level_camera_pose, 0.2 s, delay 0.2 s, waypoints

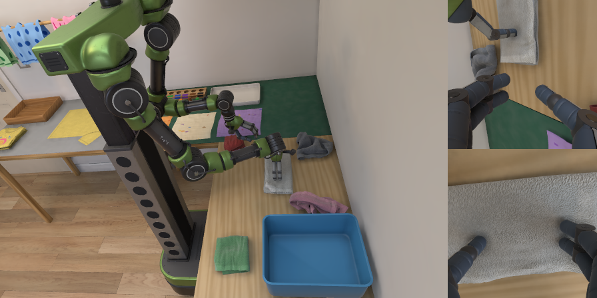R 77 1040 973, 0 100 -1, -12 -1 -99, 88, tips 0 -53 146, 12 52 147, -12 52 147. L -22 951 1125, 66 72 -21, -69 69 22, 30, tips 0 24 146, 12 -23 147, -12 -24 147. Base. Camera 1062, -11 66 74, 99 17 0
R519760493500600499488499401088t500500500i500500500m500500500 L495738531566572479431569522030t500500500i500500500m500500500 B500500500

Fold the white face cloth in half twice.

R519761493500600498489498401076t500509500i500493500m500494500 L495738531566572479431570522031 B499500500
